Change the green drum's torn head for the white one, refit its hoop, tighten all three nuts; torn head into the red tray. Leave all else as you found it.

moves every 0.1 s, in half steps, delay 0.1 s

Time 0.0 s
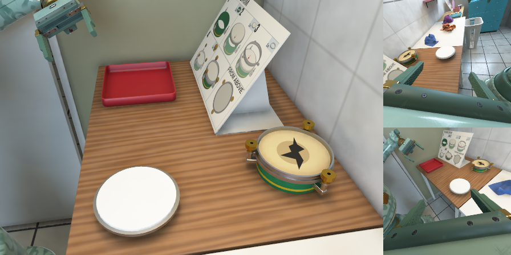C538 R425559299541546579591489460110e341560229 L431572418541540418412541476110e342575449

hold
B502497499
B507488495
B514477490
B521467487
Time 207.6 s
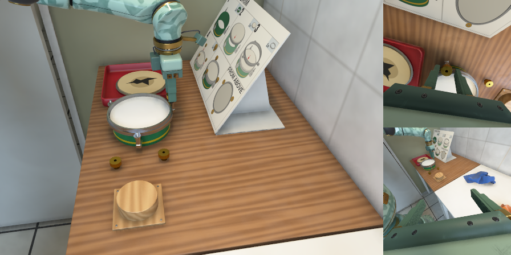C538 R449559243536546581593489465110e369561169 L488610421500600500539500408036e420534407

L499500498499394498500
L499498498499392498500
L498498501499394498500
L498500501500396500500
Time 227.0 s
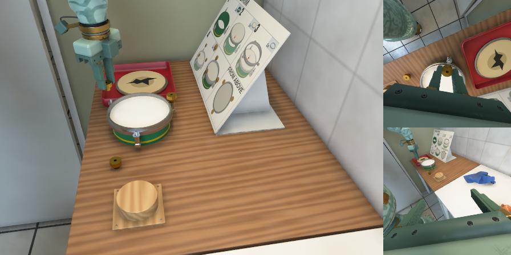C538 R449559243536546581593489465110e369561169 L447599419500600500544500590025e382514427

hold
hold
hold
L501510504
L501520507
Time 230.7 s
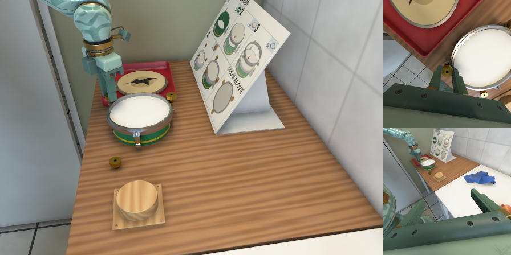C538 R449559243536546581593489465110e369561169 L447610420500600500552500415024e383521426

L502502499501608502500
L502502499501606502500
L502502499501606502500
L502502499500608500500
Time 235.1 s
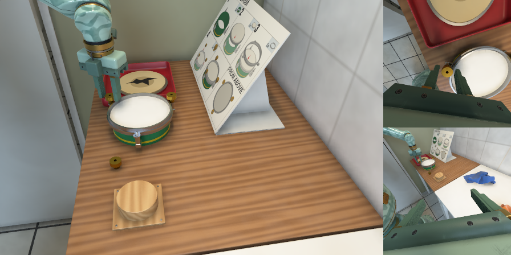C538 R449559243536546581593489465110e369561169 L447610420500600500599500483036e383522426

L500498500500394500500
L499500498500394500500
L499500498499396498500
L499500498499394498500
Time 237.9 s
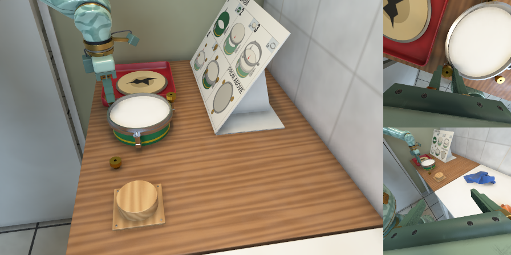C538 R449559243536546581593489465110e369561169 L447610420500600499513499401024e383521426

L498500501503606500500
L498500501503604500500
L498500501503606500500
L498500501503606500500
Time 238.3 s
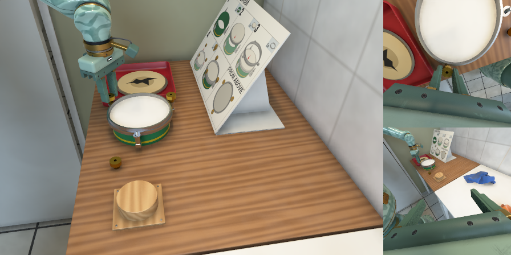C538 R449559243536546581593489465110e369561169 L447610420500600499438500421024e383521426

L498500501503608500500
L500500503503606500500
L501500502501606502500
L500500500501606502500
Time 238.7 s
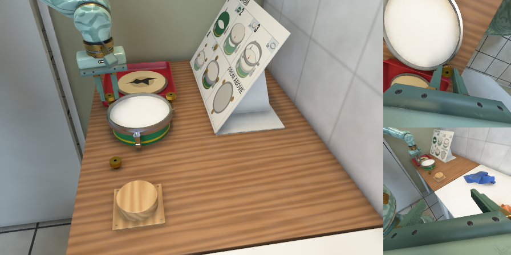C538 R449559243536546581593489465110e369561169 L447610420500600500400500491024e384521426

L500500500501604502500
L500500500501604502500
L500500500501606502500
L500500500501598502500
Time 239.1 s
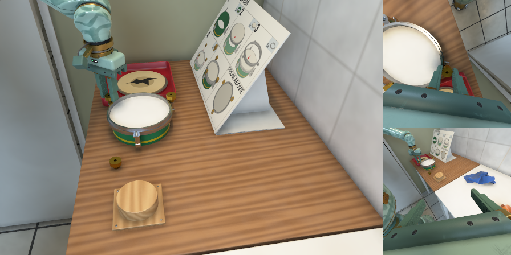C538 R449559243536546581593489465110e369561169 L447610420500600500424500565024e384520426

L500500500501564502500
hold
hold
hold
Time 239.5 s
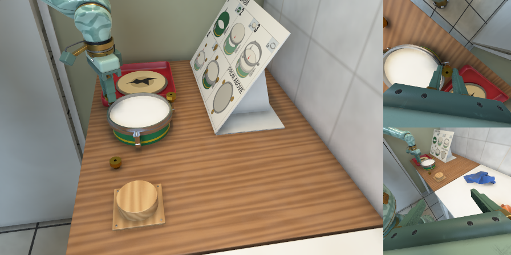C538 R449559243536546581593489465110e369561169 L447610420500600500445500583024e384520426

L502500499502500499512
hold
hold
hold
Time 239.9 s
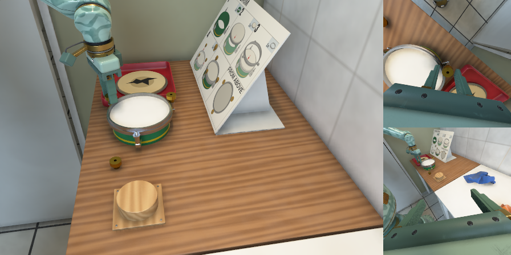C538 R449559243536546581593489465110e369561169 L447610420500600500445500583036e384520426

L497498500500476500500
L498498501500432500500
L498500501499404498500
L500500500499396498500
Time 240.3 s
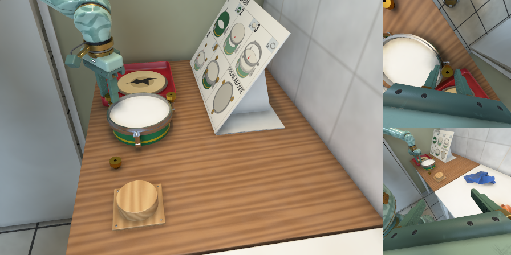C538 R449559243536546581593489465110e369561169 L447610420500600500415500552036e384520426

L500498500499396498500
L500498500499394498500
L500500500499394498500
L500500500499394498500
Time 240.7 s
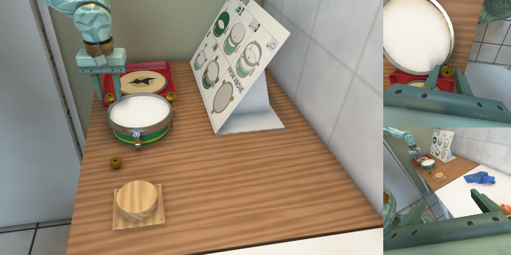C538 R449559243536546581593489465110e369561169 L447610420500600500403500474036e383521426

L499500498499396498500
L499498498500394500500
L500498500500394500500
L500500500499394498500
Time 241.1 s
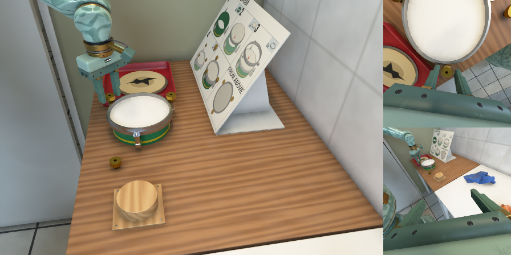C538 R449559243536546581593489465110e369561169 L447610420500600500452500412036e383521426

L500500500499396498500
L500498500499394498500
L499498498499394498500
L499500498500396500500
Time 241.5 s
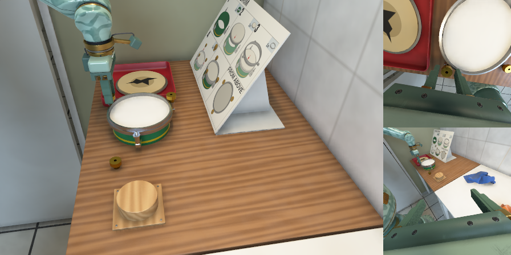C538 R449559243536546581593489465110e369561169 L447610420500600500530500404036e383521426

L500500500500396500500
L500500500499394498500
L500498500499394498500
L500498500500396500500
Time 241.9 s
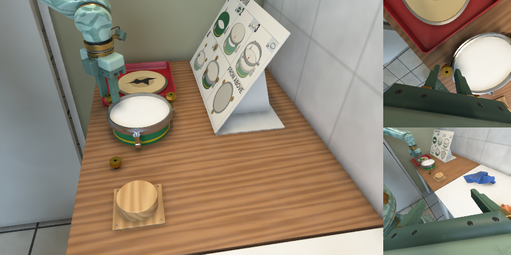C538 R449559243536546581593489465110e369561169 L447610420500600500589500454036e383522426

L500500500500394500500
L500500500500394500500
L497498500499394498500
L497498500499396498500e501492502
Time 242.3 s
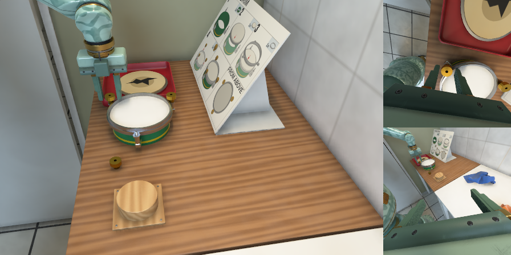C538 R449559243536546581593489465110e369561169 L447610420500600500595500533036e383522426

L500498500500394500500
L502500499500396500500
L500500500499418498500
L498498501499462498500
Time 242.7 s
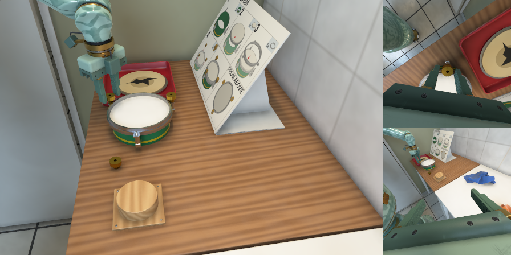C538 R449559243536546581593489465110e369561169 L447610420500600500549500587036e383522426

L498498501500490500500
hold
hold
L499500498500500500479
hold
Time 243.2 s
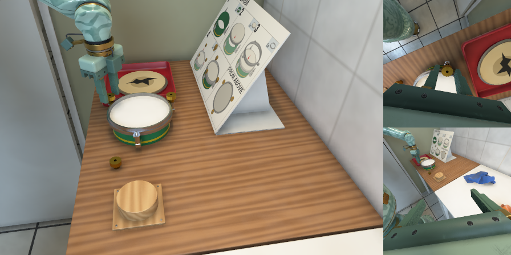C538 R449559243536546581593489465110e369561169 L447610420500600500544500590036e383522426

L500500500
hold
L500500500500524500500
L500500500500568500500
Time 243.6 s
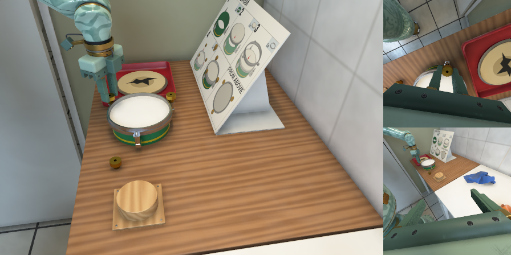C538 R449559243536546581593489465110e369561169 L447610420500600500547500588024e383522426

L500500500501596502500
L500500500501604502500
L500500500501604502500
L500500500501606502500
